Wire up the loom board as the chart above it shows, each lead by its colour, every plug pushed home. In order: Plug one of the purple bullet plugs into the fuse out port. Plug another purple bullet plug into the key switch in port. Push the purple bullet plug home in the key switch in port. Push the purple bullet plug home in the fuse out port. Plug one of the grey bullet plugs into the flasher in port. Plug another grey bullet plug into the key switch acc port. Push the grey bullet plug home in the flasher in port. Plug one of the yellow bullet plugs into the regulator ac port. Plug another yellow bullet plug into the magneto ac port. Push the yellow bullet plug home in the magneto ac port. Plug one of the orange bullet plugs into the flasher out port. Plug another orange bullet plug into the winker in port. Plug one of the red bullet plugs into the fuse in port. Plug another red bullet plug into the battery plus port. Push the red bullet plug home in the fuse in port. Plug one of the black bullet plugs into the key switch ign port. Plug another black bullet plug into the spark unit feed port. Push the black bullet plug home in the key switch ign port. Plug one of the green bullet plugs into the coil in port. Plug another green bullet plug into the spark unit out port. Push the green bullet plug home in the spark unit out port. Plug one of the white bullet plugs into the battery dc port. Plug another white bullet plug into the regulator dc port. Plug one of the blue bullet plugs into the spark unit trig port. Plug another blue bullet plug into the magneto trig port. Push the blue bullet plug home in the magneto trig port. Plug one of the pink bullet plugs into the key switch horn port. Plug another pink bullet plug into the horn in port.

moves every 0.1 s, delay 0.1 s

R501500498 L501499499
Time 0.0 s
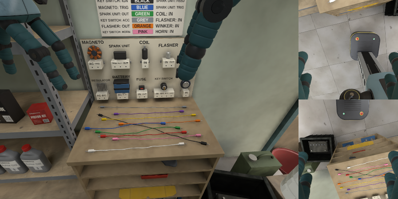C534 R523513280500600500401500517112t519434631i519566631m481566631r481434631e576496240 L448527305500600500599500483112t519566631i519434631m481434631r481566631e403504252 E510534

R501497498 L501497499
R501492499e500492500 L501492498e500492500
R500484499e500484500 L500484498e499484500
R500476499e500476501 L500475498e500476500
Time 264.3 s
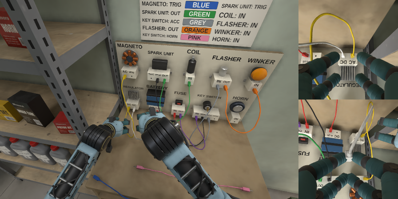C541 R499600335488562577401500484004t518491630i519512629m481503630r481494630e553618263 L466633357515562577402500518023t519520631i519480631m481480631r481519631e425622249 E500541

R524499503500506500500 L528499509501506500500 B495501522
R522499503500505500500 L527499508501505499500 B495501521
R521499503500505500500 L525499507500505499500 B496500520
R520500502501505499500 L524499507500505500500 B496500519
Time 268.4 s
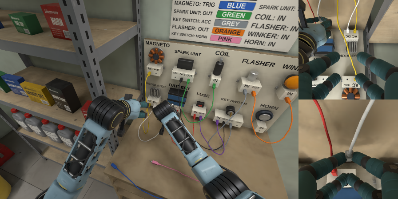C541 R523643375520580557406500534004t518491630i519512629m481503630r481494630e548608277 L486600351527562574406500533023t519520631i519480631m481480631r481519631e435617266 E500541

R501501502505500498500
R503502506510500496500
R505505510517500494500
R506505513521500493500
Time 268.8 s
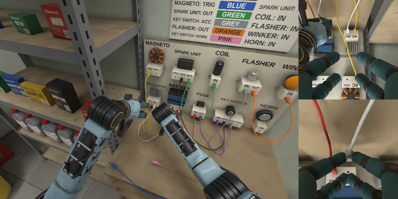C541 R523644377523575562406500534004t518491630i519512629m481503630r481494630e549609276 L486600351527562574406500533023t519520631i519480631m481480631r481519631e435617266 E500541

R505506511520500493500
R503504509516499494500
hold
R501501501
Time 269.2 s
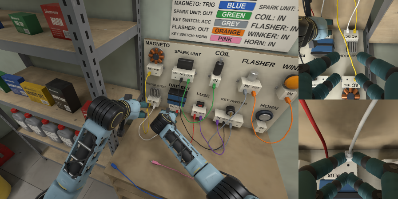C541 R525645381528558577406500534004t518491630i519512629m481503630r481494630e550611274 L486600351527562574406500533023t519520631i519480631m481480631r481519631e435617266 E500541

R500500499502500500500
hold
hold
hold
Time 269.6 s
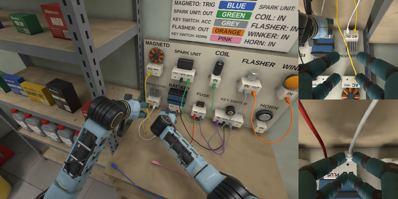C541 R525646381528556578406500534004t518491630i519512629m481503630r481494630e551611274 L486600351527562574406500533023t519520631i519480631m481480631r481519631e435617266 E500541

R504498506506495496500
R507497512512491494500
R509498515511492494500
R507499513t501530479i499454453
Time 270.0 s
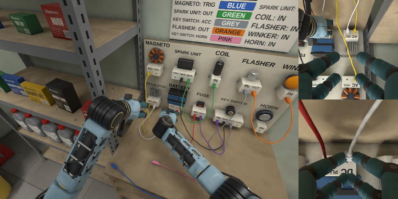C541 R526645384525548584404502528004t518491630i519512629m481503630r481494630e553612273 L486600351527562574406500533023t519520631i519480631m481480631r481519631e435617266 E500541

R505499510
R503499508t501533476i500455459
R503498506
R503498506501500500500
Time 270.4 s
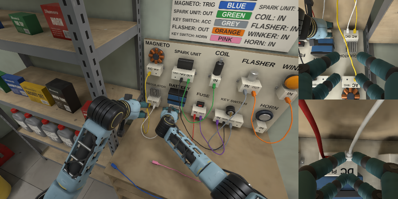C541 R528645388524545586403503526004t518491630i519512629m481503630r481494630e554610275 L486600351527562574406500533023t519520631i519480631m481480631r481519631e435617266 E500541

R503497505504501499500
R503497505507502498500
hold
R502498503504501499500
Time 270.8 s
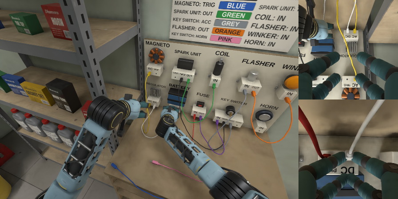C541 R529644390526541588404503527004t519491629i519512629m481503630r481494630e553609277 L486600351527561574406500533023t519520631i519480631m481480631r481519631e435617266 E500541

hold
hold
hold
hold
R504498504506503499500
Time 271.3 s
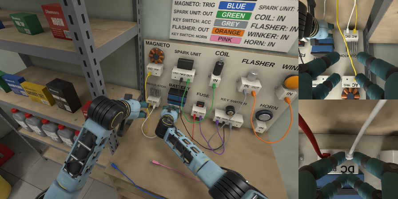C541 R528644390526539588404502528004t519491629i519512629m481503630r481494630e552609277 L486600351527561574406500533023t519520631i519480631m481480631r481519631e435617266 E500541

R505498505511505498500
R506498506512505498500
R506498507510504498500
R507498510
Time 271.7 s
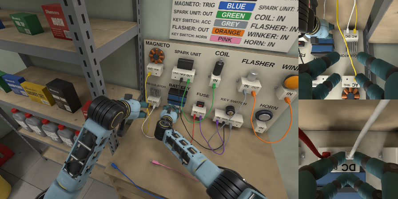C541 R529644391531531590405501532004t519492629i519512630m481503630r481494630e551608278 L486600351527561574406500533023t519520631i519480631m481480631r481519631e435617267 E500541

R508499511
R509500511
R509500511
R509500511
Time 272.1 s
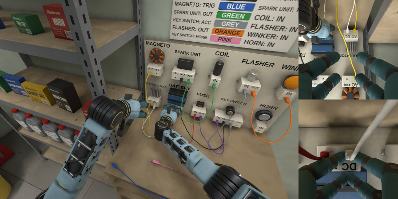C541 R530643393532527591406500534004t519492629i519512630m481503630r481494630e549606281 L486600351527561574406500533023t519520631i519480631m481480631r481519631e435617267 E500541

hold
hold
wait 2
R509500512
R510500513
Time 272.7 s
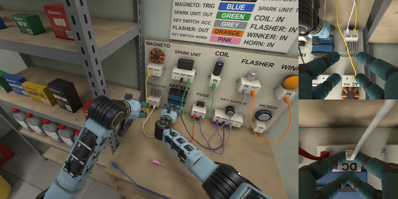C541 R530643394533528590406500534004t520492628i519513630m481503630r481494630e549606282 L487600352527561574406500533023t519520631i519480631m481480631r481519631e436617268 E500541

hold
hold
hold
R507500509t499530478i500454459m500458455r500543455
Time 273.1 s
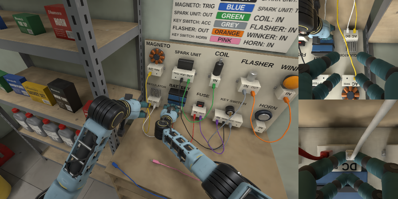C541 R531643395533528590406500534004t520493628i519513630m481503630r481494630e549605283 L487600352527561575406500533023t519520631i519480631m481480631r481519631e436617268 E500541

R505500506502500500500t499522487i500462473m500466471r500535471
R503499503501500500500t499504498i500484493m500491493r500510493
R502499501t499490503i500504501m500513501r500489501
R501499500t499488502i500507501m500516501r500486501
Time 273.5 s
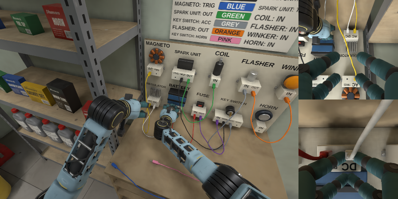C541 R530643393533529590406500535006t519491629i519513630m481505629r481494630e548606280 L486600351527561574406500533023t519520631i519480631m481480631r481519631e435617267 E500541

R500498497500500500500t499488503i500509502m500514502
R497497484494500502500t499488503i500506501
R493495468487499505500t500489503i500502501
R485496448481499507500r500499500
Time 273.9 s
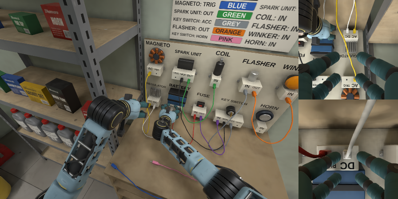C541 R528643389533533588406500535024t518480631i519520631m481519631r481481631e549607277 L486600351527562574406500533023t519520631i519480631m481480631r481519631e435616265 E500541

R478496434479500508500t500498500
R473498425483500506500t500503499
R471499421490500504500t500505499
R471500419
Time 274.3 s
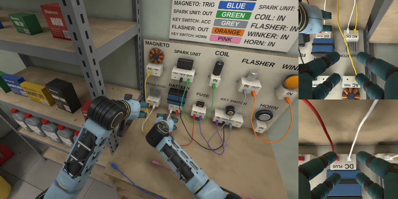C541 R520642367529554579406500534027t518477632i519520631m481519631r481480631e551617265 L486600351527562574406500533023t519520631i519480631m481480631r481519631e435617266 E500541

R473500417 L500501498500499500500
R481500416499504500500 L496508492500493500500
R494499417499508500500 L491517485500485500500
R516498422498514501500e511507453 L485528475500476500500
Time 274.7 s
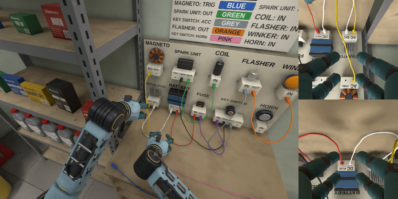C541 R512642339529556578407500536024t518480631i519520631m481519631r481480631e552624247 L485602349523562575404500529023t519520631i519480631m481480631r481519631e435617265 E500541

R536497428498518501500 L480536469500469501500
R551497433498522501500 L478541464500465501500
R557497437498524501500 L477543463500463501500
R560497438498525501500e516493447 L477543462500463500500
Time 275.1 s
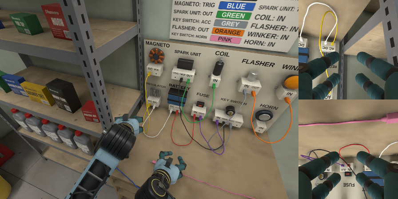C541 R525642314543558569416499554024t518480631i519520631m481519631r481480631e558626231 L478614339495562578400500493023t519520631i519480631m481480631r481519631e435622253 E500541

R560498439497525501500e506487435 L476544463500462500500
R559502439496525503500e499481432 L476544463500462500500
R556507443494525505500e494477437 L476544464499463500500
R541515460493521507500e491482459 L478546467497464498500e523501477
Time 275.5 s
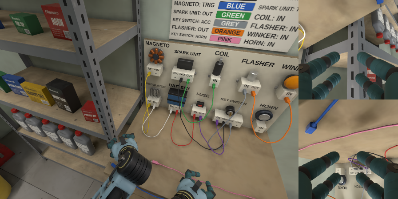C541 R545642293558563552434498575024t518480631i519520631m481519631r481480631e562622210 L468630327461562569413501450023t519520631i519480631m481480631r481519631e439625241 E500541

R524520479492516508500 L481546473495465496500e534498477
R509517493494509507500 L487540483493472493500e534497485
R503509498 L493530492492481492500e527496494
L497517497494490494500
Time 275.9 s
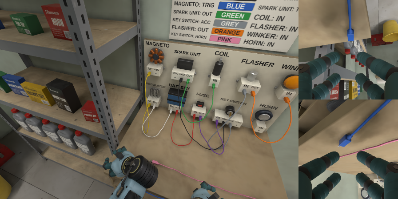C541 R554648286560572536448500586024t518480631i519520631m481519631r481480631e559618200 L462645318443568546438501421023t519520631i519480631m481480631r481519631e448625233 E500541

L499508499
hold
hold
hold
hold
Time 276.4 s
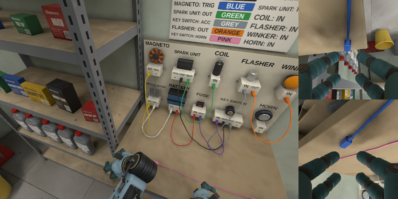C541 R554648286559572536449500586024t518480631i519520631m481519631r481480631e559618200 L461649318443572539443500418023t519520631i519480631m481480631r481519631e452625233 E500541

hold
L500499500
R499501500 L499499501
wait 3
R502504500503503495500 L497505501503501504500
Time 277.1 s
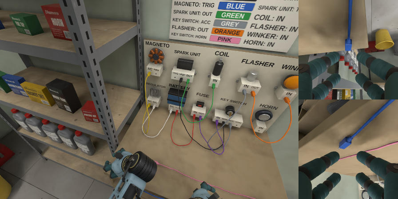C541 R554649286559572536449500586024t518480631i519520631m481519631r481480631e559618200 L461649318443572540443500418023t519520631i519480631m481480631r481519631e452625234 E500541

R504509500505506491500 L494510504506502508500
R505513500506508490500 L492515504507502509500
R504515500505506492500 L493515504506502508500
R503513500503504495500 L495514502
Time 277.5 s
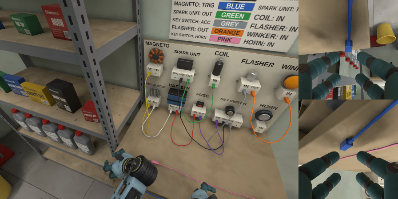C541 R555651286567565535453500589024t518480631i519520631m481519631r481480631e558618201 L460651319439566544442500419023t519520631i519480631m481480631r481519631e450625233 E500541

R501510499 L498510500
R500506499 L499506499
hold
hold
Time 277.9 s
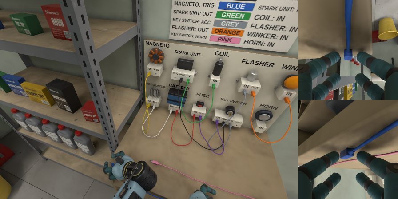C541 R556655286571561534457500590024t518480631i519520631m481519631r481480631e557619202 L458655320436562546441500419023t519520631i519480631m481480631r481519631e448625233 E500541

hold
R499500500t500506500i500494500m500495500r500505500 L501500500500500500500t500495500i500506500m500505500r500495500
L502500499
R499500500t500506500i500494500m500495500 Lt500494500m500505500r500495500
R499500500t500506500i500494500m500495500r500505500 Lt500494500i500506499m500505500r500494500
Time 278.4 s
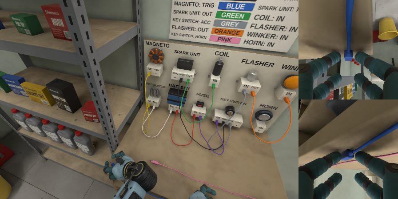C541 R556655286571561534457500590016t518484631i519517632m481517631r481483631e557619203 L459655320436562547441500419017t519516631i519483632m481483631r481516631e448625233 E500541

Rt500506500i500494500m500495500r500505500 Lt500494500i500506499m500505500r500495500
Rt500501500i500498499m500495500 Lt500494500i500506500m500505500r500495500
Rm500495500r500505500 Lt500499500i500501500m500505500r500494500
Rm500495500r500505500 Lt500500499m500505500r500494500
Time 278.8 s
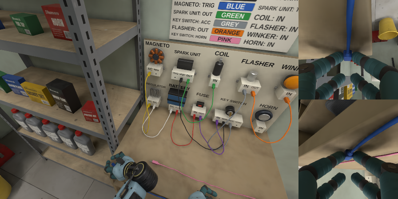C541 R556655286571561535457499590010t518488632i519514632m481511631r481488631e557619203 L459655320436562547441500419009t518511632i519486632m481489631r481511631e448625233 E500541

Rt500500499m500495500r500505500 Lm500505500r500495500
Rm500496500r500505500 Lt500497499i500503499m500501500r500499500
Rt500515493i500478490m500480489r500519489 Lt500482492i500524488m500521488r500479487
R500497500500499500500t500529483i500460472m500463470r500536471 L500497500t500470482i500541471m500537470r500462469
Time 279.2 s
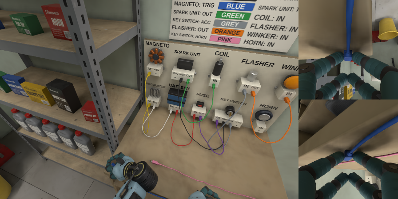C541 R556655286571562534457500590011t518487631i519514631m481507632r481493631e557619203 L459655320436562547441500419009t518512631i519486632m481492632r481506632e448625233 E500541

R499485502500494500500t500532479i500456464m500459461r500540462 L501485501500502500500t500464472i500549452m500545453r500455451
R497471506500488500500t500526484i500462472m500465470r500534471 L503470504501506500500t500467476i500548456m500542458r500458457
R493457519500483500500t500520489i500468480m500471479r500528480 L510455512501516500500t500473482i500544465m500537468r500462466
R489449533500481499500t500518491i500471483m500474482r500525483 L517446520502526501500t500478488i500538474m500531477r500468476
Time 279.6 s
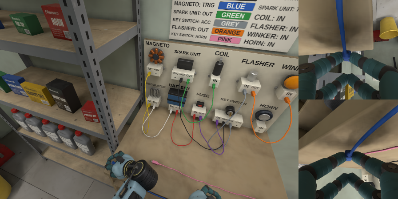C541 R555651287568562539451500587005t518491630i519512631m481505630r481495630e559618202 L459651320438562548439500421004t518508630i519487631m481495630r481504630e448625233 E500541

R485445545500480499500t500522488i500466478m500469477r500530478 L522443526502533501500t500481490i500535478m500528481r500472480
R483445550500480499500t500525485i500462472m500465471r500534472 L524445528503535501500t500477487i500539472m500532475r500467474
R482446551501480500500t500528482i500458467m500462466r500537467 L524446528503536501500t500474484i500543467m500536470r500463469
R483446551501480500500t501531479i500455461m500459460r500540461 L524446528503536501500t500471480i500546461m500539464r500460463
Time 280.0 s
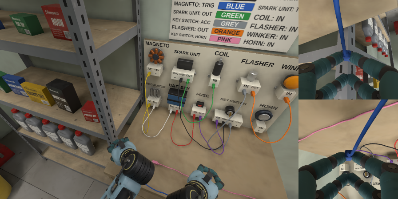C541 R550633301558562553432500573005t518490630i519512631m481505630r481495630e557622211 L467632329458560568415501447005t518508630i519487631m481495630r481504630e444626237 E500541

R483446550501480500500t501533475i500453455m500457453r500542455 L524446528503537501500t500468477i500548455m500542458r500458457
R483446550501480500500t500533476m500457454e480504563 L525446528503537500500t500467475i500549451m500543455r500457453
R482446550501480500500r500542456e480498566 L525446530502537500500t500467476r500457454
R482446551501480499500e482491569 L525447533502536500500
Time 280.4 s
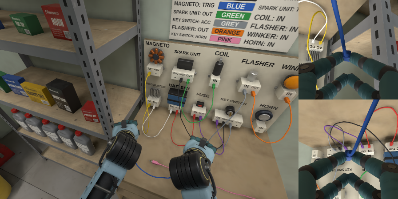C541 R544614320543562565417500555004t519491629i519512631m481504630r481496629e550625230 L476613339491558581401501488004t518508630i519487631m481495630r481504630e440624247 E500541

R482446551501480499500e490484572 L527452542503532500500
R483445550501480500500e493477571 L529462552502526500500
R484445550501480500500 L530475563502516500500
R484446550501480501500 L529487569501508499500
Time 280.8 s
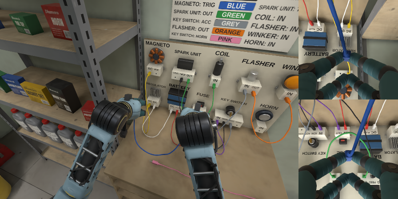C541 R537595338527562574406501534004t518491629i519512631m481504630r481496629e545621255 L487596354522556580404500527004t518508630i519487631m481495630r481504630e441617265 E500541

R483446550501480500500 L528495572
R483447548501481500500e495457553 L526497570500501499500
R486455540501484500500e504461545 L522496558
R490467529501488501500e507469532 L516496542
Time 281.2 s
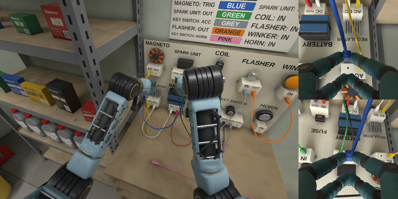C541 R530576356509562578401501511004t518491629i519512631m481504630r481496629e541607276 L496593379528556578406500534004t518508630i519487631m481495630r481504630e447604281 E500541

R495481516500493501500 L509497523
hold
hold
Lt501472482i500546459m500539464r500460462
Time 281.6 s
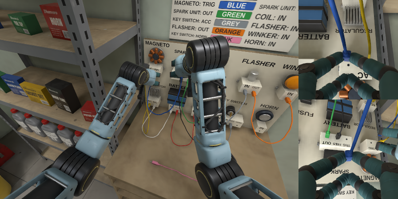C541 R527567364500562578400500500004t518491629i519512631m481504630r481496629e542599284 L501592390529556578406500534004t518508630i519487631m481495630r481504630e451595287 E500541

R500500499501500500500 Lt501477486i500542468m500534472r500465471
Lt500482491i500536476m500528480r500471479
Lt500485493i500531481m500523485r500476484
hold
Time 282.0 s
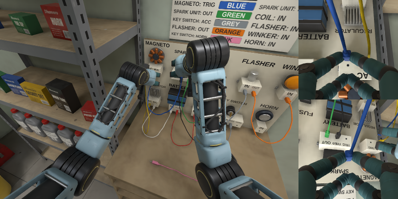C541 R527567364500561579400500500004t518491629i519512631m481504630r481496629e543599284 L501592390528556578406500534005t519508630i519487631m481495630r481504630e451595287 E500541

hold
R499500498
L500499498
Rt501532478i500453454
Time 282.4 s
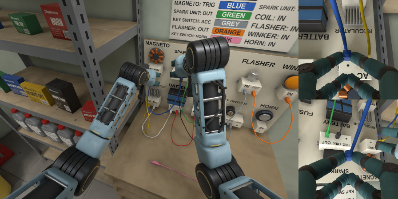C541 R527567364500561579400500500004t518491629i519512631m481504630r481496629e543599284 L501592390528556578406500534005t519509630i519487631m481494630r481504630e451596287 E500541

hold
hold
L501498504508502498500
L502496510514504496500
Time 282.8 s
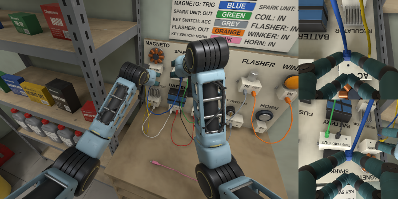C541 R527568364500561579400500500004t519491629i519512631m481504630r481496629e543599284 L501592390529556578406500534005t519509630i519487631m481494630r481504630e451596287 E500541

L503497513513504496500
L504498513t500480490i500535476m500529480r500471479
L504498510t500477487i500540471m500533475r500467474
L504498507t500482491i500534478m500527482r500473481
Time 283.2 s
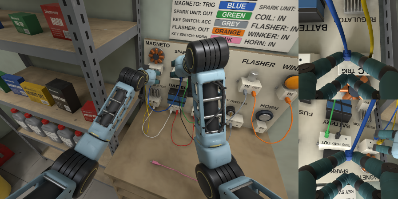C541 R527568364500561579400500500004t519491629i519512631m481504630r481496629e543599284 L502591395534544583407499538005t519509631i519488631m481494630r481504630e450597286 E500541

L503499505i500528484m500524485r500476484
L502498505501500500500
L502498505504499499500
L502498505507499498500
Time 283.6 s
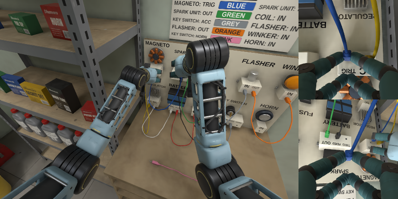C541 R527568364500561579400500500004t519491629i519512631m481504630r481496629e543599284 L503591397534543584407499538005t519509630i519487631m481494630r481504630e451594288 E500541

L501498503506499497500
Lt499480490i500531482m500526483r500474482
R501500500 L501499502t499477487i500536477m500531478r500469477
L501500502501500500500t499474483i500540471m500535472r500465471
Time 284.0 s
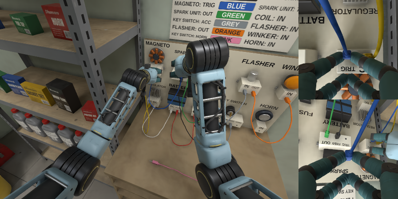C541 R527567364500561579400500500004t519491629i519512631m481504630r481496629e543599285 L504590399534538586407499537005t519509630i519487631m481494630r481504630e452595288 E500541

L501499501t500471481i500544466m500538467r500462466
Ri500453453 Lt500468478i500546460m500541461r500459460
Lt500466474i500549453m500543455r500457454
L501499503505499498500
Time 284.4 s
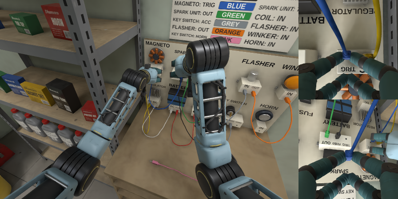C541 R527567364500561579400500500004t519491629i519512630m481504630r481496629e543599284 L504590399534538586407499537004t519508630i519487631m481495630r481504630e452596287 E500541

L501498505509498496500
L502499506510497495500m500543456
L502500508508498496500
L503500509506498498500
